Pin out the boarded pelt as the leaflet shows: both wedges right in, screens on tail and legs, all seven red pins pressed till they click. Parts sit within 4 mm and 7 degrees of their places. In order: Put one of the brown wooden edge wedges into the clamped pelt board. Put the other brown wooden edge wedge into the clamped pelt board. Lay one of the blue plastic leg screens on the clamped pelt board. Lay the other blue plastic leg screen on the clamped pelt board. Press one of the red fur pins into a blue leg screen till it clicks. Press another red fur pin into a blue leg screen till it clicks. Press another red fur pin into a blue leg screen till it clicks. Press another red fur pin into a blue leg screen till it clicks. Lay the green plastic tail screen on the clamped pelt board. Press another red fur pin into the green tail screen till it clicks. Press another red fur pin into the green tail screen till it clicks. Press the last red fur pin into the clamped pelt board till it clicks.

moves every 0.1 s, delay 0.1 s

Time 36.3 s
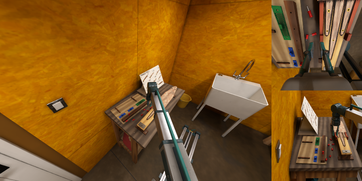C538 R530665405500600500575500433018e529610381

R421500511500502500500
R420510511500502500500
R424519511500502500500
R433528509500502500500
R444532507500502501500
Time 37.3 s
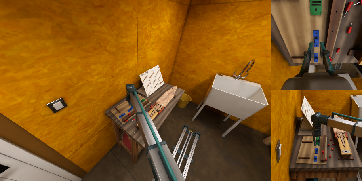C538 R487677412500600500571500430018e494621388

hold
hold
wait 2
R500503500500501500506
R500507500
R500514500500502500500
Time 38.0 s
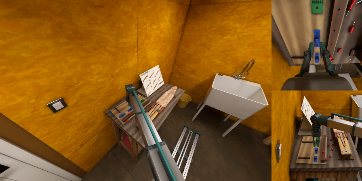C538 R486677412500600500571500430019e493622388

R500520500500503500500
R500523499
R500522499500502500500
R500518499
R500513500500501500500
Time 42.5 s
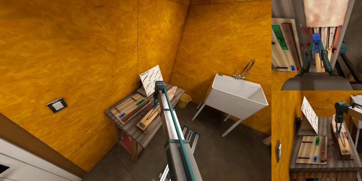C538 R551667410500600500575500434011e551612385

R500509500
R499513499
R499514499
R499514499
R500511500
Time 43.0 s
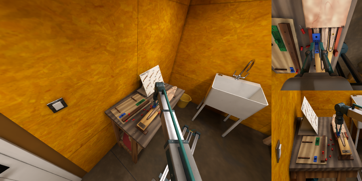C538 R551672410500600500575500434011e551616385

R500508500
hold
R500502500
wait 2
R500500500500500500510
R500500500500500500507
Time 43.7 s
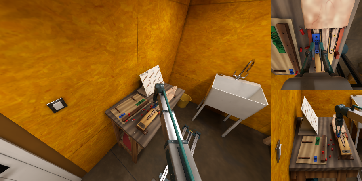C538 R552675413500600500576500435011e552619388

hold
hold
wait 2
R500499500
R500496500
R499490500
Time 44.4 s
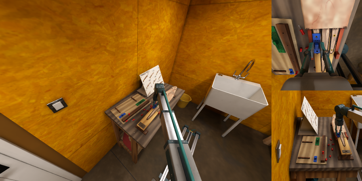C538 R551673410500600500575500434018e551618385

R497482499
R489477497
R476475495500501500500
R459478491
R442484487500502500500
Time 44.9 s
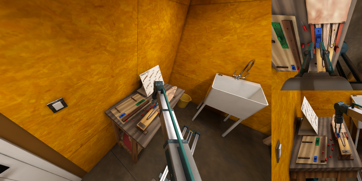C538 R545665409500600500575500433018e545611383

R428491483500503500500
R419495481500503500500
R414498480500504500500
R412499480
R412501480500504500500
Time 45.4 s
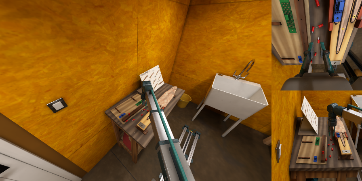C538 R519664405500600500573500432018e526610381

R412504480
R414511480500503500500
R417520481500503501500
R423527483500503501500
R432532485499503501500
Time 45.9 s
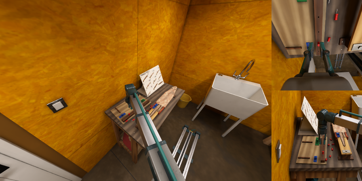C538 R483669397501600501570500429018e491614374

R445530487
R460524490500502500500
R474517494
hold
R494504499
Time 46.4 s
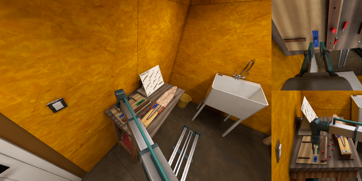C538 R467678393501600500568500427018e477622371

hold
hold
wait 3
R500503500500499500506
R500507500
R500514500
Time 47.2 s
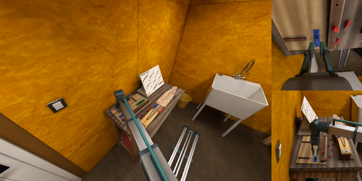C538 R467679393500600500569500427018e477622371

R500520500500498501500
R500523500
R500522501
R500518501500499500500
R500513500
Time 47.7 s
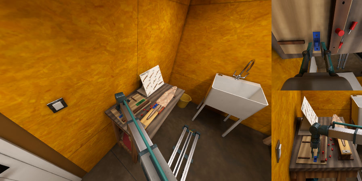C538 R465686392500600500569500427024e476629369

R500508500
hold
hold
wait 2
R500500500500500500476
hold
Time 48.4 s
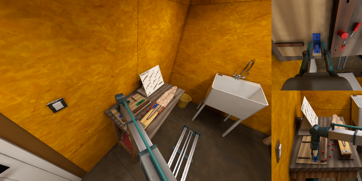C538 R465688392500600500569500428024e476630369

hold
hold
hold
hold
R500498500
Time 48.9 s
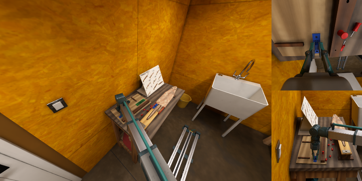C538 R465688392500600500569500428011e476630369

R500496500
R500490500
R500484500
R504477500
R511472501
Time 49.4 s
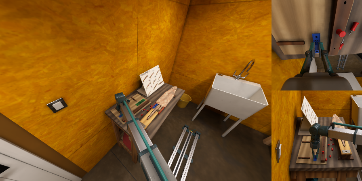C538 R465683392500600500569500428011e476627369

R524468502
R539465504500499500500
R555464506
R568465508500498500500
R578469509500498500500
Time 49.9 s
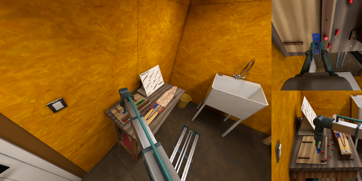C538 R479673395500600500571500429011e486619371

R583476509500497500500
R587484509
R589491509500498499500
R590496510500498499500
R590500510500498499500
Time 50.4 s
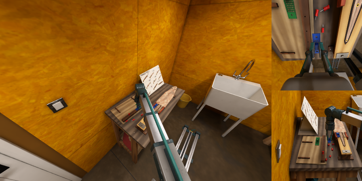C538 R515665399499600500573501432011e520611375

R590503510500497499500
R590506509
R587507509500498499500
R579508508500498499500
R565508507
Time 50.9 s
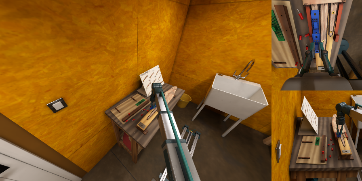C538 R548666400500600500574500433011e548611375

R549506505
R531504503
R517502502
hold
hold
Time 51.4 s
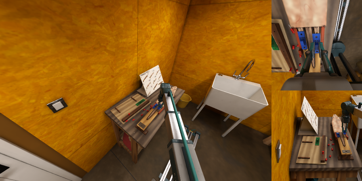C538 R561667401500600500575500433011e559613376

hold
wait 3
R500502500500499500500
R500505500
R500509499
R500513499
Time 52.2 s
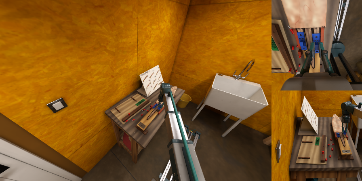C538 R563669404500600500576500435011e561614380

R499514499
R499514500
R499511500
R500508500
hold
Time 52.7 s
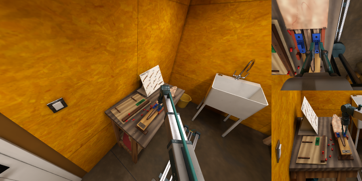C538 R561673401500600500575500434011e559618376

hold
hold
R500500500500500500510
R500500500500500500507
hold
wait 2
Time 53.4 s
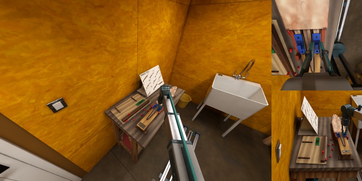C538 R561674401500600500575500434018e559618376

R500498500
R500494500
R499487500
R496481499501500499500
R486477497503500498500
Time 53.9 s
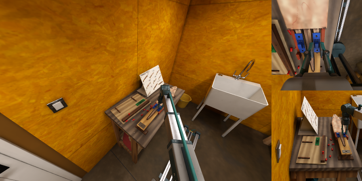C538 R561671401501600500575500434018e559616376

R474476495505501495500
R457480492508502492500
R442486490511503489500
R432495487513503488500
R427502486515503487500
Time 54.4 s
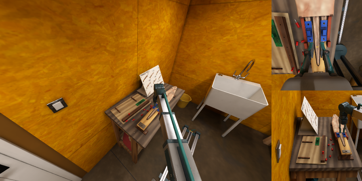C538 R545664398511599510573499432018e539610367

R428515486515503487500
R433526487514503488500
R444536490511503491500
R455540492509502493500
R468535494507501495500
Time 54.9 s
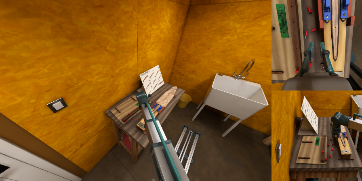C538 R523673397526593526572499431018e517619359

R478527496
R488516497503500498500
hold
hold
hold
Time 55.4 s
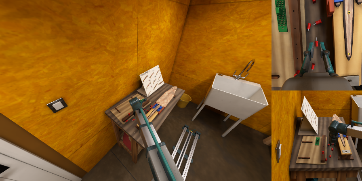C538 R515680393530590530570500429018e505628352

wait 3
R500503500500500500506
R500507500
R500514500
R500520500499499500500
R500523500
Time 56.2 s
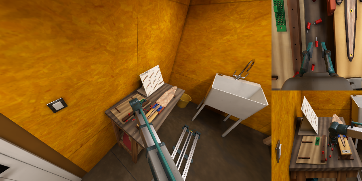C538 R516685395530590531572500430024e507632354

R500523500
R499518500500499500500
R499513500
R500508500
hold
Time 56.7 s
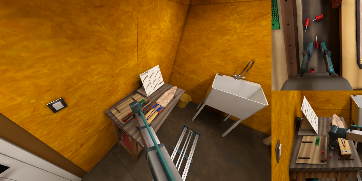C538 R514691393530591530571500430024e504637352

hold
R500500500
hold
hold
hold
R500500500500500500476
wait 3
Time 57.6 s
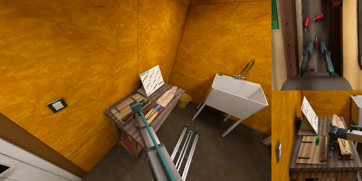C538 R514691393530591530571500430016e505637352

hold
hold
hold
R500497500
R500494500
R500488500
